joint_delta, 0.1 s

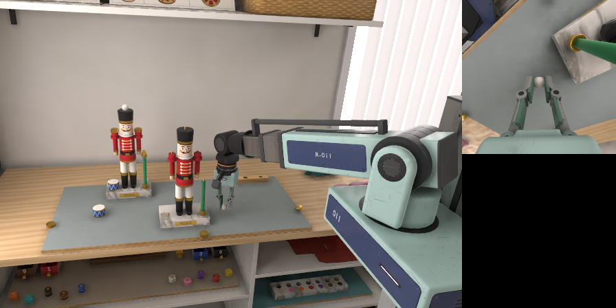R joints 61 75 56 55 0 -75 59, 319 -481 55, 0 0 -100, 86 -50 0, 20. Torso joints 698. Base. Camera 585 594 705, -23 -89 -38, -97 23 6

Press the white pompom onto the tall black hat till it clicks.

R499565493493500435501481
